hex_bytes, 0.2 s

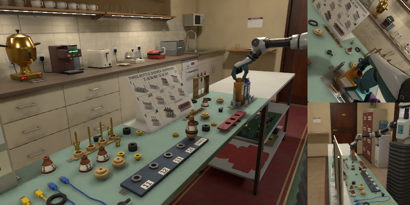R 520 291 1381, -1 100 1, -94 -1 33, 17, tips 15 30 124, 23 62 125, 5 62 125, -10 43 56, -22 42 51. Base. Camera 459, -1 29 96, 100 3 0

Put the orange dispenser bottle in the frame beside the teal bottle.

8017FA82F800800800F92800800800800800800800800800800800800800800800800800800
